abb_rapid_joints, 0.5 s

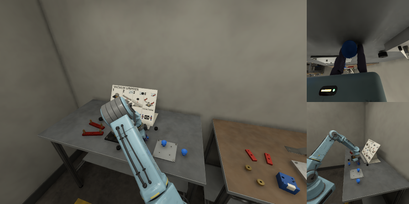R joints -4 49 -31 97 -15 52 89, 540 -216 18, -22 -35 -91, 86 -52 -1, 28. Torso joints 501. Base. Camera 11 129 664, 68 -54 -50, -62 -79 0
MoveAbsJ [-4.4,48.8,-31.2,97.2,-14.5,51.9,89.4], vmax, fine, tool0;
g_MoveTo 27.7;
Set_torso [500.9];
Set_base [0.0,0.0,0.0];

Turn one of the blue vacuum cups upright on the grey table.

MoveAbsJ [-4.0,47.8,-30.8,97.5,-14.2,51.9,88.8], vmax, fine, tool0;
g_MoveTo 16.4;
